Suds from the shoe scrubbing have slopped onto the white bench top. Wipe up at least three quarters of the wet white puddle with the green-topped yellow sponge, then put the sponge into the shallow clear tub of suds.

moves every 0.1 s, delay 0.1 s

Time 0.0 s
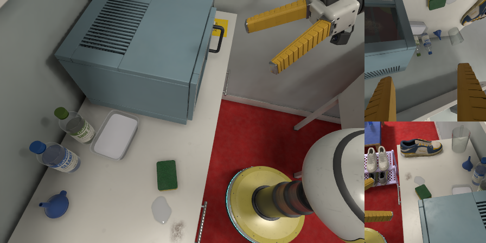C564 R543578333413545479517488402111e627479276

hold
R498501498503498500500
R495503495509496501500
R491506490516492501500
R489508486522489501500
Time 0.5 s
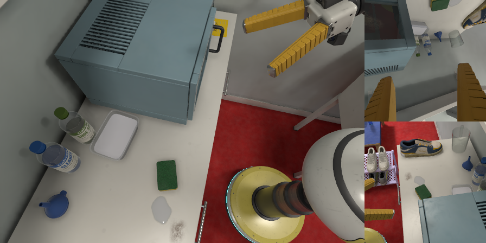C564 R541579331414547480523500403111e627478275

R486509484526487501500
R484510483529485502500
R484511482530484502500
R484511481531483502500
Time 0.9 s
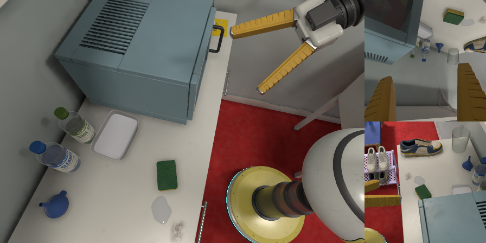C564 R535583324417553482543539418111e627478272

R484510481530482502500
R484511481530482501500
R483511482529482501500
R483511481529481502500
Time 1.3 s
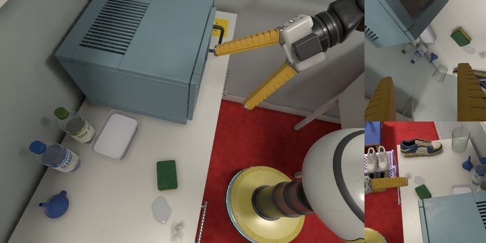C564 R527588316421559485559569457111e626478270

R484510481528480501500
R484510482528480501500
R484510482527480501500
R484511481527479501500
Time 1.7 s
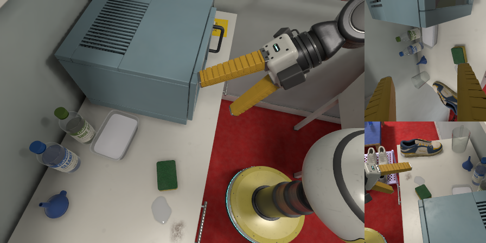C564 R520593308424563488563577507111e624478270

R483511481528478501500
R483511481527478501500
R483511481526478501500
R484511481526478501500
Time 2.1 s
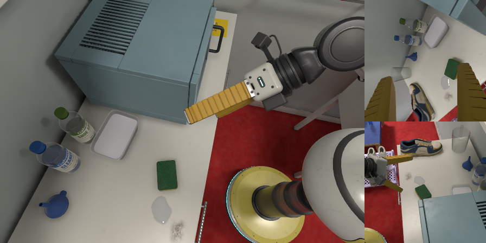C564 R513598300426567490552565556111e619479271

R483510482526477501500
R483510481526477500500
R483511481525476500500
R484511481525476501500
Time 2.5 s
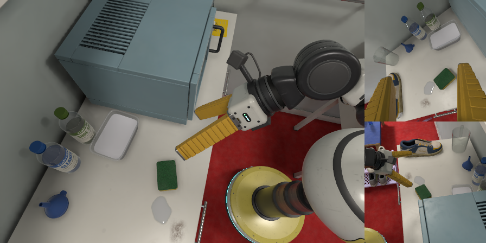C564 R506602292429570492526536590111e612480272

R484510482524477501500
R486509484521480501500
R490507487516484501500
R492505491511488501500
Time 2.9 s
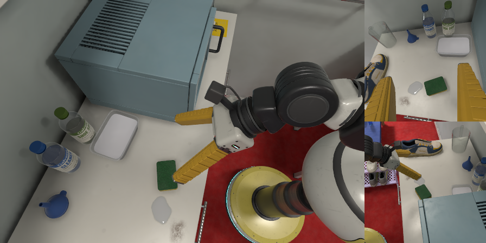C564 R499606285430571493496506600111e605482271

R495502495506493500500
R498501498
hold
hold
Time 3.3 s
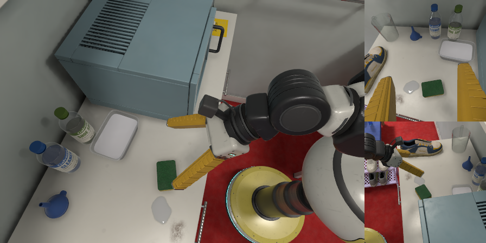C564 R498607284431572493490500600111e604482271

R500500500500500500500
R500501500
R500505500e500506500
R500511500e501512500
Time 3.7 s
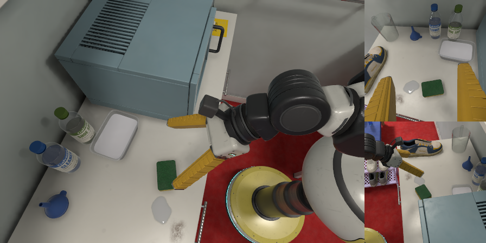C564 R498608284431572493490500600111e603483271

R500517500e501517500
R500521500e497520501
R500525500e495523502
R500527500e495524501
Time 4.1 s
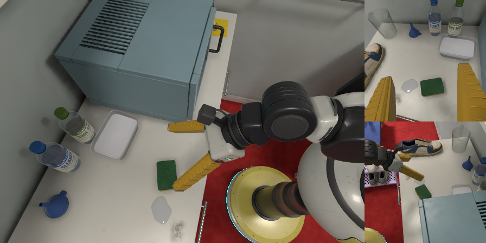C564 R498617284431572493490500600111e602492271

R500524500e497522501
R500521500e499521500
R500520500e502521500
R500522500e501522500
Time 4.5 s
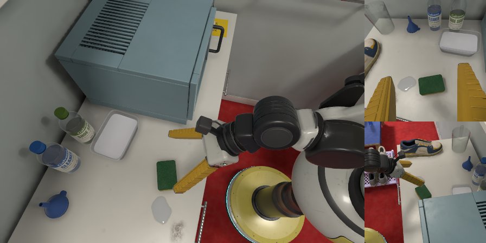C564 R498627284431572493490500600111e602501272

R500520500e501520500
R500520500e500520500
R500520500e501521500
R500523500e499522500
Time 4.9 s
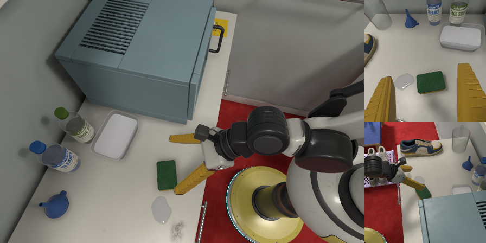C564 R498635284431572493490500600111e602510272

R500521500e500521500
R500521500e500521500
R500521500e501521500
R500520500e501520500
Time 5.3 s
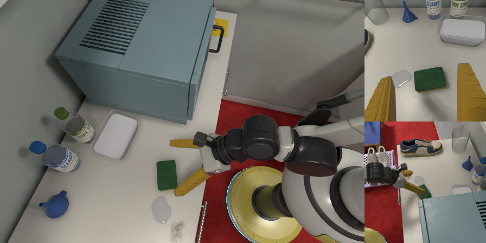C564 R498645284431572493490500600111e601519272

R500518500e502519499
R500520500e501521500
R500521500e501522500
R500519500e504521499
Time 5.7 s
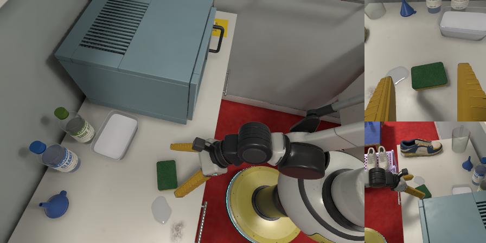C564 R498653284431572493490500600111e602528272

R501513500e507516498
R501508500e504510499
hold
hold
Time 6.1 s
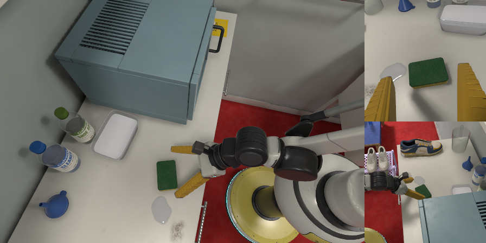C564 R498657284431572493490500600111e604533271

hold
hold
R494507500
R488515500
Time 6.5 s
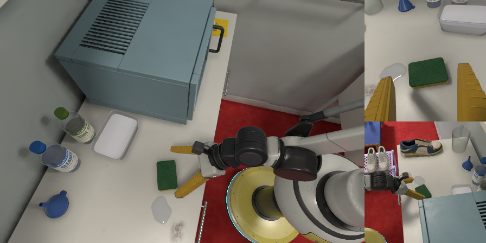C564 R498658284431572493490500600111e602533271

R482523499
R483526499
R487523499
R491517499
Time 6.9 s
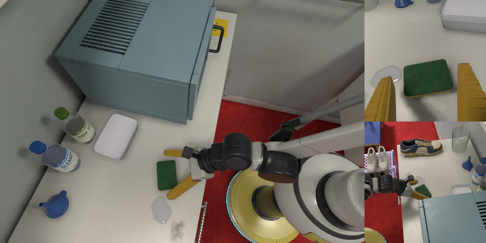C564 R491668284430572493490500600111e588540274

R496509499
R498503500
hold
R500500500500500500468
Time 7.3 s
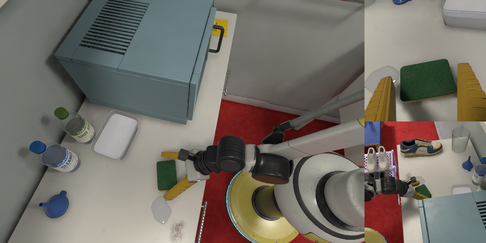C564 R490670283431572493490500600111e585541275

hold
hold
hold
hold
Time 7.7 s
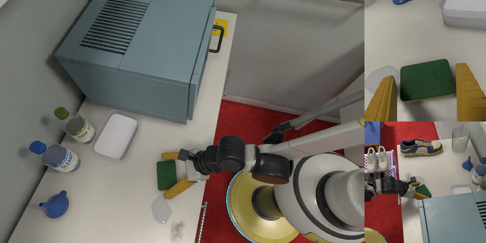C564 R490670283431572493490500600084e585541275

hold
hold
hold
R499502491
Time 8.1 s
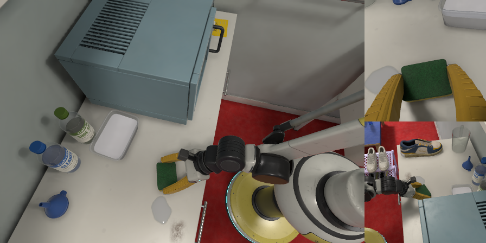C564 R490670283431572493490500600080e586541275

R497503481
R495502472
R495501468
R495501466
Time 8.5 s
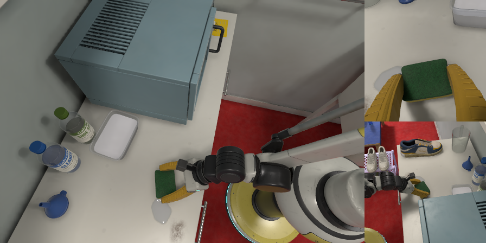C564 R488670274431572493490500600080e584541270

R495501465
R495501466
R495501466
R495501466
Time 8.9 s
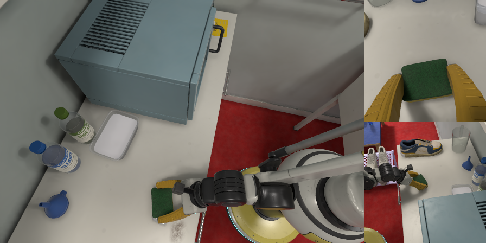C564 R486670259431572494490500600080e583542263

R494499468
R493488480
R492477496499501500500
R486473518500503501500
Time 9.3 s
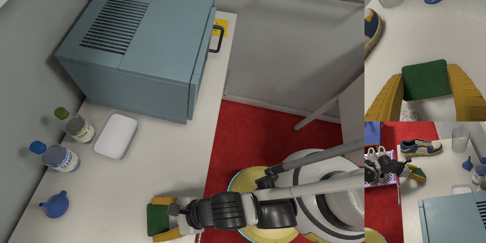C564 R483665251431572494491500600080e587539259

R479475534500505501500
R474480543500507502500
R475482544500508502500
R477483540500507502500
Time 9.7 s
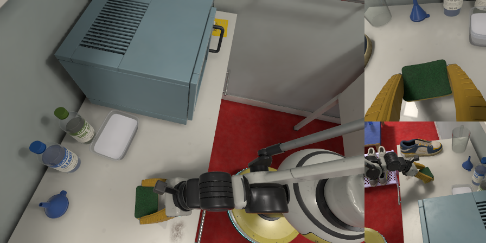C564 R473656267430571500500500600080e591537264

R479485536500506502500
R484490527500505502500
R489493518501504501500
R495496509
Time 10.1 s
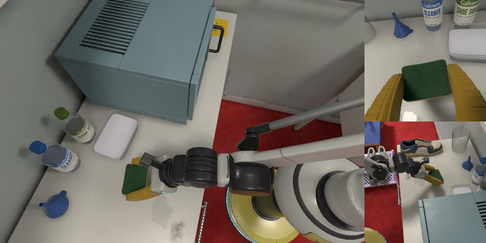C564 R466651279429571505507500600080e591538267

hold
hold
hold
R495500508500501501500
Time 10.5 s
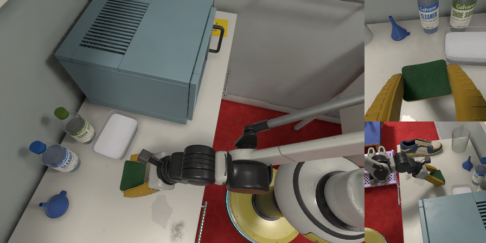C564 R466651280429570506508500600080e591538267

R490499517500503501500
R484499528500505501500
R479498535500506501500
R476498542500506501500
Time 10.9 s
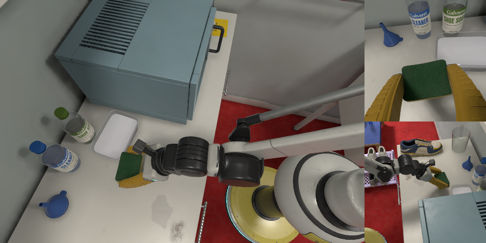C564 R460650291429569510514500599080e587540271

R474498545500507501500
R474497546501508501500
R474498545501508501500
R477504540501507501500
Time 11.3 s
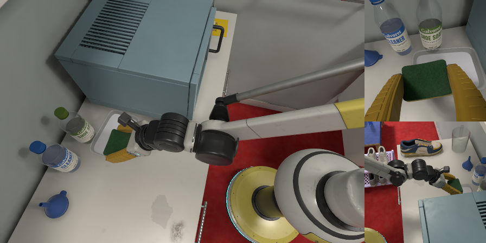C564 R449649310430569517524500597080e580545277

R482512531501505501500
R490518518
R496522507500502501500
R500521501500501501500
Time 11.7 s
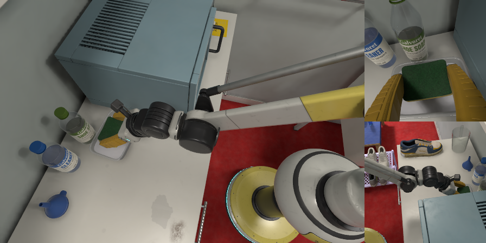C564 R444656319430568521528500596080e573552281

R500518499500500500517
R500510499
hold
hold
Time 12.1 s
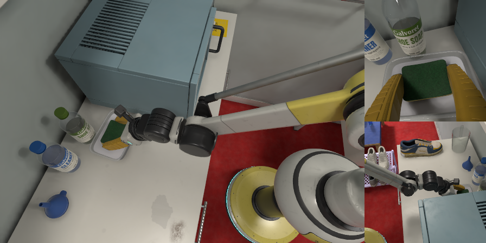C564 R444661319430568521528500596091e570554281

hold
hold
hold
hold
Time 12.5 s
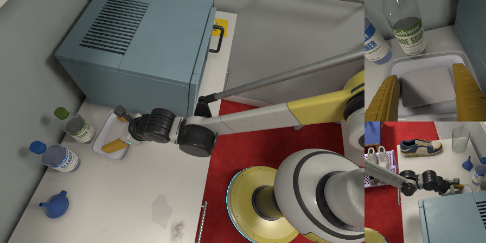C564 R444661319430568521528500596097e570554281

hold
R502491500
R505481499500500500503
R512472497
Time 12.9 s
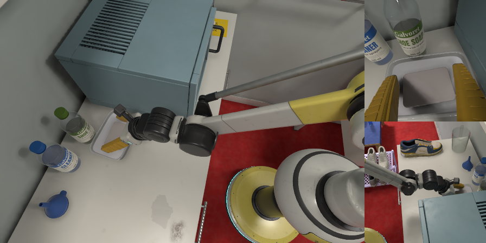C564 R445657318430568521528500596097e573552280

R518469495500500500508
R524467493
R527468492500500501511
R525471492
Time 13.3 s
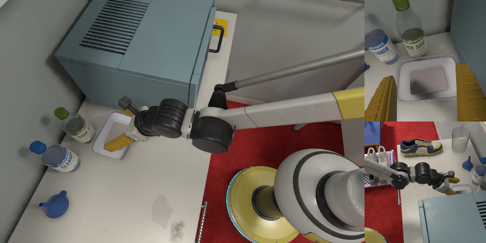C564 R454644316430568521528500596109e586542277

R521477494
R515483496
R511488497
R505494498
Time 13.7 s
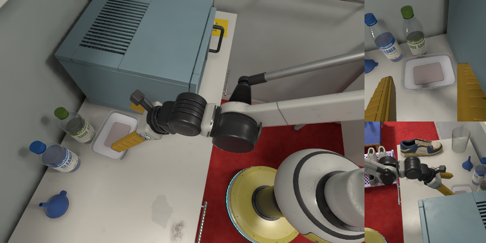C564 R462636313429568521528500596109e595536274

hold
hold
hold
hold
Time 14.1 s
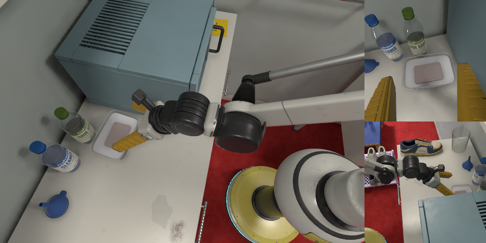C564 R462635313429568521528500596109e596536274

hold
hold
hold
hold
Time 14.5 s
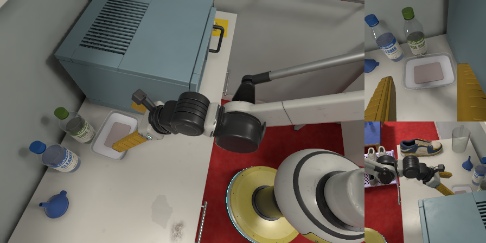C564 R462635313429568521528500596109e596536274

hold
hold
hold
hold
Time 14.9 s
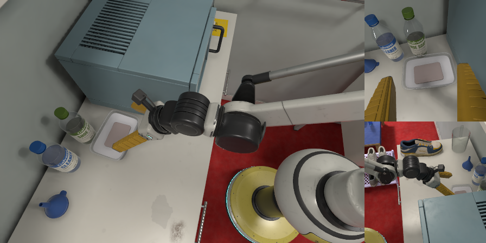C564 R462635313429568521528500596109e596536274

hold
hold
hold
